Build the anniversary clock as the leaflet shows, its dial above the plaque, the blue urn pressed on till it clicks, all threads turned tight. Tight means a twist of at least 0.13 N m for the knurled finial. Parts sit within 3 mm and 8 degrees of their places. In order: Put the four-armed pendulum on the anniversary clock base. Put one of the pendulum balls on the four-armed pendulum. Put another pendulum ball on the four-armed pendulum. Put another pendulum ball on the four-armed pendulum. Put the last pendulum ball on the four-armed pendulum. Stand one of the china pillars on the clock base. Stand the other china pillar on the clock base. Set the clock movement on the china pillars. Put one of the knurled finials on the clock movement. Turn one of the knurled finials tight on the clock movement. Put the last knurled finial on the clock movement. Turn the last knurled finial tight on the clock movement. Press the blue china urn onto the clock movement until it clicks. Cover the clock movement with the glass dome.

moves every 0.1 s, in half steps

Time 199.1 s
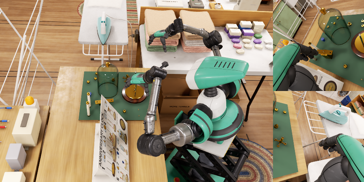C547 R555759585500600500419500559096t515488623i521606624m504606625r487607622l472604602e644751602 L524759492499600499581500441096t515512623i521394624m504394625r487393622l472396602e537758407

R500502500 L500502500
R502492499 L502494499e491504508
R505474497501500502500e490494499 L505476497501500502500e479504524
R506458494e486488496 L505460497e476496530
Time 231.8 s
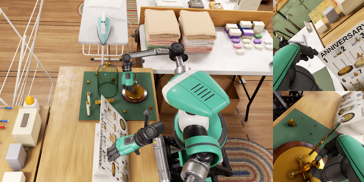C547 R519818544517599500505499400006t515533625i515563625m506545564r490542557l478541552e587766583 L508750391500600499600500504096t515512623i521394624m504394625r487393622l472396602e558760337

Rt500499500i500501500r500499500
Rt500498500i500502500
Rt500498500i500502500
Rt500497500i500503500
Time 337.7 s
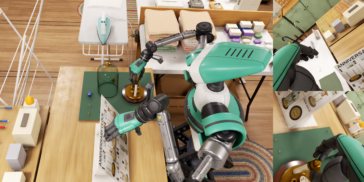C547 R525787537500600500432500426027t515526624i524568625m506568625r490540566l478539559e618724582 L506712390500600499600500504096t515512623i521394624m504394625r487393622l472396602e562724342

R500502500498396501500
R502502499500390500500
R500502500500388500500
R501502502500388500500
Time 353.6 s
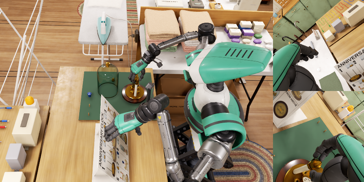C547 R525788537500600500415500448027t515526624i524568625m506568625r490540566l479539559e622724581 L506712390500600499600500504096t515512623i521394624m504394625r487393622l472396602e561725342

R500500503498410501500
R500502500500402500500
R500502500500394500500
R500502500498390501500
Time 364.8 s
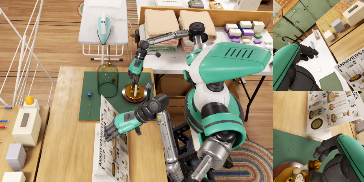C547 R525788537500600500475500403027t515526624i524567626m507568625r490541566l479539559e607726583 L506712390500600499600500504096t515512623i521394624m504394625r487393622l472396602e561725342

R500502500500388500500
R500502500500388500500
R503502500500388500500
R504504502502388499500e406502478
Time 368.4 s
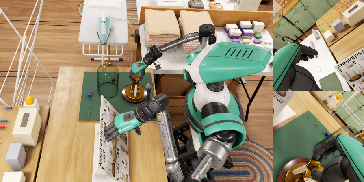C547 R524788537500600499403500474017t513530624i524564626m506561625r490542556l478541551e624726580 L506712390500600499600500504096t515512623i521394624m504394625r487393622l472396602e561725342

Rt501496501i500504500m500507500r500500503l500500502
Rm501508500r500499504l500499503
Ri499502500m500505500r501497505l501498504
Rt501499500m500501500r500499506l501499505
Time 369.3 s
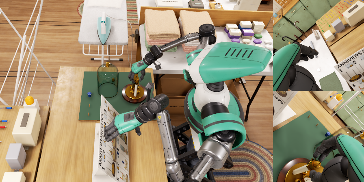C547 R525788537500600499404500474027t515526624i523568626m506568625r490540566l479539559e624726580 L506712390500600499600500504096t515512623i521394624m504394625r487393622l472396602e561725342

R504504502500466500500e493486500
R502504503502430499500
R500502503500416500500
R498500501498410501500
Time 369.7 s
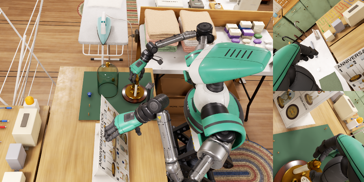C547 R525788537501600500427501431027t515526624i523568626m506568625r490540566l479539559e620724581 L506712390500600499600500504096t515512623i521394624m504394625r487393622l472396602e561725342

R501502502498404501500
R501502502498396501500
R500502500500390500500
R500502500500388500500
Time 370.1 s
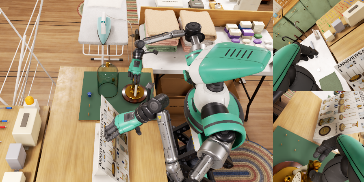C547 R525788537500600500497500400027t515526624i523568626m506568625r490540566l479539559e604727583 L506711390500600499600500504096t515512623i521394624m504394625r487393622l472396602e561725342

R500502500500388500500
R501502502500388500500
R501502502500388500500e403502480
R504504502503388500500
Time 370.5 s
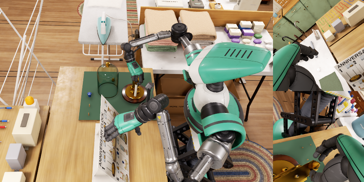C547 R524787537499600498572499431027t515526624i523568626m506568625r490540566l479539559e583728581 L506711390500600499600500504096t515512623i521394624m504394625r487393622l472396602e561725342

R502504503503388500500e423492474
R502504503503386500500
R500502503503386500500t500503500i500497500m500497500
R501504502503388500500t500505500i500494500m500495500
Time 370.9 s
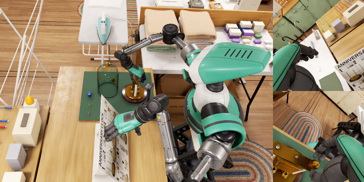C547 R524788537500600499600500508025t515527624i523566626m506567625r490540566l479539559e570727576 L506712390500600499600500504096t515512623i521394624m504394625r487393622l472396602e561725342

R504504502503396500500e472486485
R504502502503434500500t500504500i500494500m500495500
Rt500501500i500499500m500495500
Rt500499500m500495500
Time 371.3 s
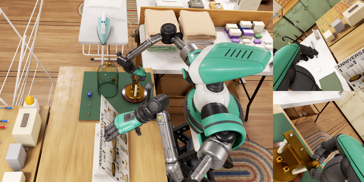C547 R525788537500600500589500546017t515529625i524563626m506560625r490540566l479539559e566725574 L506712390500600499600500504096t515512623i521394624m504394625r487393622l472396602e561725342

R500504503500508500500m500495500
R500504503498546501500m500495500
R501502502498588501500t500504499i500497499m500499499
R502502503500606500500t501510498i499494498m500497498r500500499l500500499e530500515
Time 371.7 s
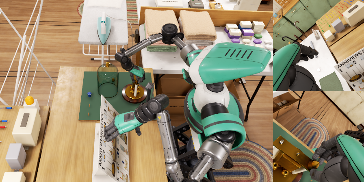C547 R525788537500600499599500514016t515529624i524562626m506558626r490540566l479539559e568726575 L506712390500600499600500504096t515512623i521394624m504394625r487393622l472396602e561725342

R501502504500610500500t502516495i499491497m499494496r500500497l501500497
R501502504500612500500t503518495i499492498m499492496
R503502505500612500500i499491497m499491496r500500497
R503502505498612501500t504516495m500493497r500500497l501501498
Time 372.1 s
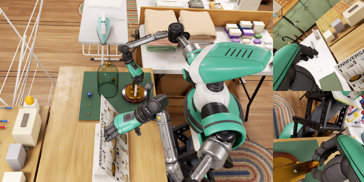C547 R524788537500600501578500437011t513532624i524560625m506556624r490540563l479539556e578727579 L506712390500600499600500504096t515512623i521394624m504394625r487393622l472396602e561725342

R506502505498612501500t505516495l501500498
R506502505498612501500m500495498r500500497l500500498
R508502504497610500500t506516495r500500497l500500498e605506509
R508502504499610498500e607510503 Le497504502
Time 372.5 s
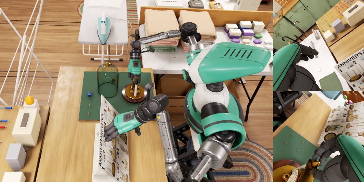C547 R524788537500600500506500400011t512532624i524560625m506556624r490540559l479540554e598727583 L506712390500600499600500504096t515512623i521394624m504394625r487393622l472396602e561725342

R508502501500612500500i498491497r500501498l500501498e606508494
R508502501498610501500 Le507492495
R508502501498606501500
R509502499500596500500t507515495r500501499l500501499e564492487
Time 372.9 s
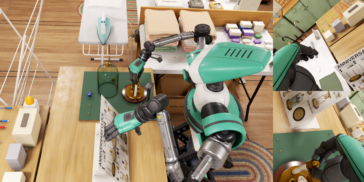C547 R524788538500600500432500427011t513533624i524561625m506557625r490541558l479540552e618728582 L506712390500600499600500504096t515512623i521394624m504394625r487393622l472396602e561725342

R509502499500588500500
R506502498498572501500t504510497i498493498m500496498
R505502497498540501500t500502500i500498500m500499500l500499500
R505502497500514500500t499499500i500501500m500501500r500499501l500499501
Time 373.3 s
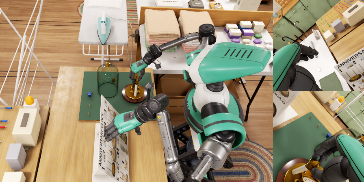C547 R524788538500600499405500469012t513532624i524561626m505557625r490541557l478541551e624726580 L506712390500600499600500504096t515512623i521394624m504394625r487393622l472396602e561725342

R505502497t500499500i500501500m500502500
Rt501498500i500502500m500502500
Rt501498500i500502500m500502500
Rt501494500i500505500m500509500r500500502l501500502
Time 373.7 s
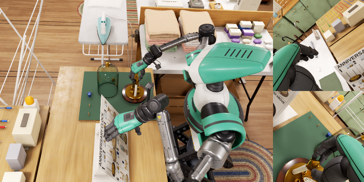C547 R524788537500600500404500471017t513530624i525564626m505560625r491540558l478540552e624726580 L506712390500600499600500504096t515512623i521394624m504394625r487393622l472396602e561725342

Rt502495500m501511500r500500504l501499504
Ri499503500m501510500r500499504l500499503
Rt502499500m501503500r500498503
Rm500499500r500500502l500500502
Rr500500502
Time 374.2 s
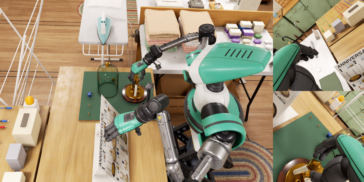C547 R525788537500600500405500470028t515525624i524568626m506569625r491539563l478539557e624726580 L506712390500600499600500504096t515512623i521394624m504394625r487393622l472396602e561725342

hold
Rr500500502l500500502
hold
R502502503500490500500
R502502503500458500500r499501501l501500501
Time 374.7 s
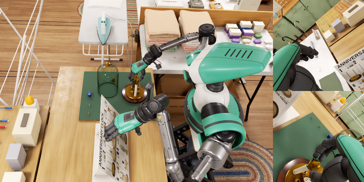C547 R525788537500600500405500468028t515525624i524568626m506568625r491539565l478539559e624726580 L506712390500600499600500504096t515512623i521394624m504394625r487393622l472396602e561725342

R501502502500430500500t500499500i500498499e483504507
R500502503498416501500t500503500i500494499m500496500
R500502503498404501500i500494500
R500502500498422501500m500496500
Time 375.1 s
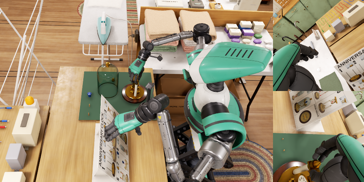C547 R525788537500600500440500420022t515527624i524563625m506565625r490540566l479539559e616727582 L506711390500600499600500504096t515512623i521394624m504394625r487393622l472396602e562724342

R500502500498460501500t500503500i500496500m500496500
Rt500503501i500495500m500496501
Ri500497500m500496500
Rt500498500i500500499m500495500
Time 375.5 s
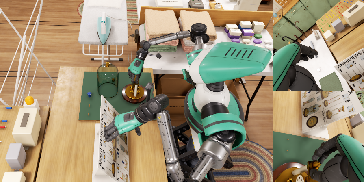C547 R524788537500600499455499410017t515529625i524560626m506561626r490540566l479539559e612727583 L506712390500600499600500504096t515512623i521394624m504394625r487393622l472396602e562724342

Rt500504499i499497499m500498499
R502502503500516500500t501510497i499494498m500496498r500500498l500500499
R502502503500544500500t501514496i499492498m500494497r500500497l500500497e535502495
R502502503501564502500
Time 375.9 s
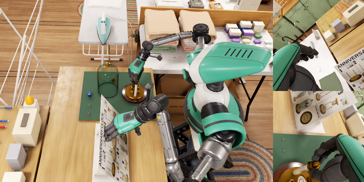C547 R524788537500600500437500422014t514531624i524559625m506561625r490540564l479539558e616727582 L506712390500600499600500504096t515512623i521394624m504394625r487393622l472396602e562724342

R502502503501572502500m500493497r500500497
R502502503500572500500i498493498r500500497l501501498
R502502503500572500500t503513496i498492497m500491496l501501498e527492493
R502502503500556500500t503514496i498491497m499490496r500500497l501501498
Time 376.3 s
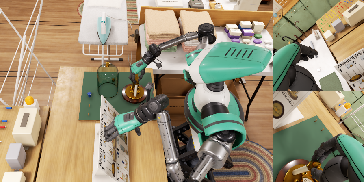C547 R524788537500600500407500464013t514532624i524558625m507561625r490540561l479540555e623725580 L506712390500600499600500504096t515512623i521394624m504394625r487393622l472396602e562724341

Rt503515496l500500498
R502502503500506500500i498491497r500501497l500500498
Rl500500498
hold
Rt502508498i499495498m500496498
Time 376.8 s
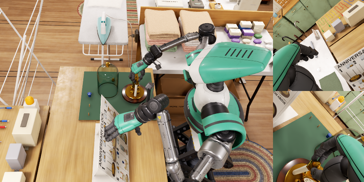C547 R524788537500600500405500470014t514531624i525559625m506561626r490541558l478540552e623725580 L506712390500600499600500504096t515512623i521394624m504394625r487393622l472396602e562724342

Rt500499500i500499500m501500500r500499501l500500501
Ri500501500m500501500
Rt500498500i500502500m500501500
Rt500498500i500502500m499502500
Rt500497500i500503500m500502500
Rt500496500i500508500m500506500r500500502l500500502
Rt501497500i499507499m501505499l500500503
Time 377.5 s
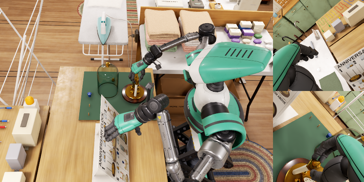C547 R524788537500600500405500470022t514527624i525563626m506565626r490540559l478540554e624725580 L506712390500600499600500504096t515512623i521394624m504394625r487393622l472396602e562724342

Ri499505500r500501504l500500503
Ri499501500m500501500r500500504
Rr500501503l500500502
Rr500500502
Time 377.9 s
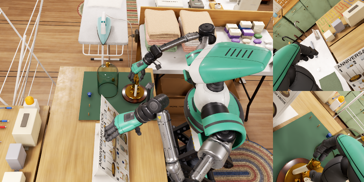C547 R524788537500600500405500470028t515526624i524568625m506568625r490540563l478540557e624725580 L506712390500600499600500504096t515512623i521394624m504394625r487393622l472396602e562724342

R504502502500482500500r500500502
R504502502500450500500l501500501e491506501
R501502502498426501500t500502500i500498500m500497500l501499502
R500502503498410501500t500504500i500495500m500495500r500500501
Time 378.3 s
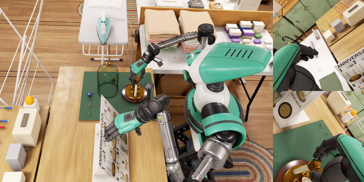C547 R525788537500600500419500441027t515526624i524568625m506568626r490540565l479540559e621726581 L506712390500600499600500504096t515512623i521394624m504394625r487393622l472396602e562725342

R500502503500404500500t500504500i500495500m500495500
R500502500498432501500t500504500i500495500m500495500
R500502500498472501500t500504500i500495500m500495500
Ri500495500m500495500
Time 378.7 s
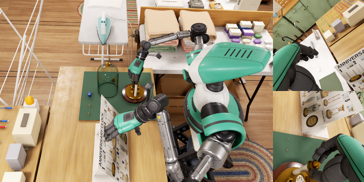C547 R524788537500600499455499411018t515530624i524562626m506562626r490540566l479539560e613727583 L506712390500600499600500504096t515512623i521394624m504394625r487393622l472396602e562724342

R503500500500502500500t500498500i500494500m500499500
R502502503500524500500t500505499i500498499m500497498
R502504503500552500500t501512497i499496498m500494497r500500497l500500498
R503502505500568500500t502517495i499495497m500492496e546498489
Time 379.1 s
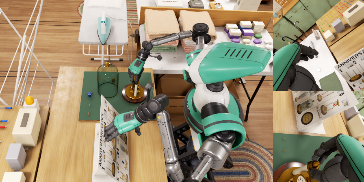C547 R524788537500600500445500417015t515530624i524559626m506561625r490540566l479539560e616726582 L506712390500600499600500504096t515512623i521394624m504394625r487393622l472396602e562724342

R504500502500572500500t502512496i499495498m500494497r500500497l501500497
R504502502500572500500t502512496i498494498m500493497r500500497
R501502502500570500500t502513496i498492498m500492497r500500497l501501498
R501500502500548500500t503514495i498491497m500491496r500500497l500500498
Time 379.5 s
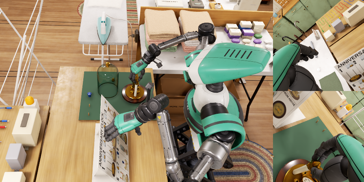C547 R524788537500600500407500462013t515532624i524560625m506561625r490540562l479540556e623724580 L506711390500600499600500504096t515512623i521394624m504394625r487393622l472396602e561725342

Rr500500497l500500498
Rl500500498
Ri498492497r500501497l500501498
hold
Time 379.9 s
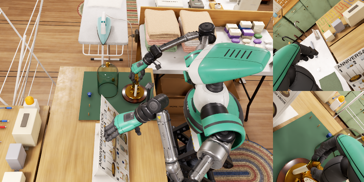C547 R524788537500600500405500470013t515532624i524559625m506560625r491540559l479540554e623724580 L506712390500600499600500504096t515512623i521394624m504394625r487393622l472396602e561725342

Rl500501498
hold
R504500502r499501499l500501498
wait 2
Rt501509498i499495498m500495498
Rt500501500i500499500m500499500
Rt500499500i500501500m500501500l500500501
Rt500499500i500501500m500501500
Rt500498500i500502500m500502500
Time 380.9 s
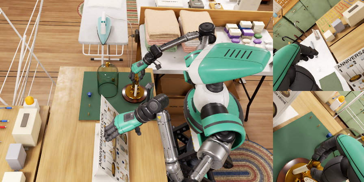C547 R525788537500600500405500470016t515531624i524561626m506562626r490541557l478542551e623724580 L506712390500600499600500504096t515512623i521394624m504394625r487393622l472396602e561725342

Rt500497500i500502500m500502500r501500500
Rt500495500i499506499m500505499r500500502l500500501
Rt500497500m500506499l501498504
Rt500498501i500504500m500504500r500499506
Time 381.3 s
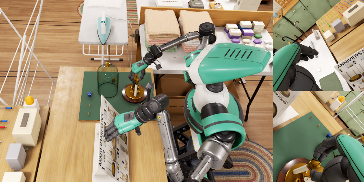C547 R525788537500600500405500470026t515527624i524567625m506568625r490541559l478541554e624724580 L506712390500600499600500504096t515512623i521394624m504394625r487393622l472396602e561725342

R501502502m500501500r500499504l501497504
Rt500499500l501499503
Rm500499500r500500502l501499503
R501502502500488500500r500500502l500500502e501508502
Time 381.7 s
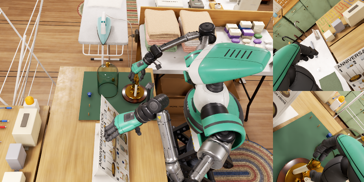C547 R525788537500600500405500469027t514526624i524568625m506568625r490540563l479539558e623724580 L506712390500600499600500504096t515512623i521394624m504394625r487393622l472396602e561725342

R501502502500456500500r500500502l500500502
R502502503498430501500i500498500m500499500r500500503
R502504503498414501500t501504500i500495500m500495500r500500502
R500502503500404500500i499495500m500495500
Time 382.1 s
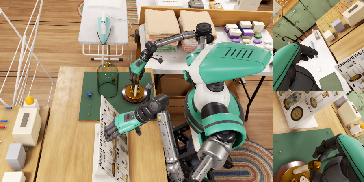C547 R525788537500600500434500425023t515528624i524565626m506566625r490540566l479539559e619725581 L506712390500600499600500504096t515512623i521394624m504394625r487393622l472396602e562725342

R500502500498424501500i499494500m500495500
R500500500498464501500t500503501i500494500m500495500
Rt500503501i500495500m500495500
Rt500498500i500494500m500494500
